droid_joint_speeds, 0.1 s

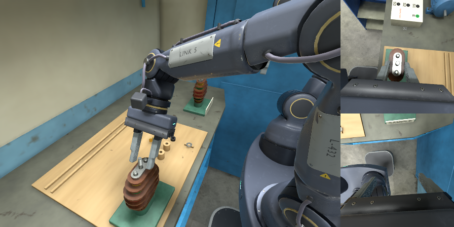R joints -3 -30 -3 113 -22 97 -2, 199 -320 289, 0 0 -100, 0 -100 0, 110. L joints -27 20 -12 100 -45 80 -59, 429 262 200, 0 50 -87, 100 -1 0, 37. Torso joints 500. Base. Camera 250 502 534, 34 -76 -56, -91 -42 2

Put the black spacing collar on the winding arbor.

[0.00, 0.00, 0.01, 0.00, 0.00, 0.00, 0.00, 0.00, -0.25, 0.19, 0.15, -0.23, 0.15, 0.30, 0.22, 0.67, 0.000, 0.000, 0.000, 0.00]
